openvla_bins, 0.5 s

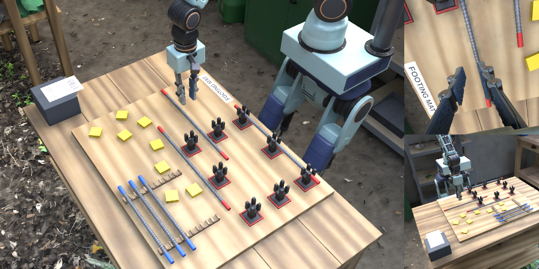R -45 -120 1402, 0 68 73, -82 42 -39, 26. Base. Camera 1893, 0 -68 -73

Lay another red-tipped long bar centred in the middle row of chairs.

110 133 146 129 129 128 48 128 128 128
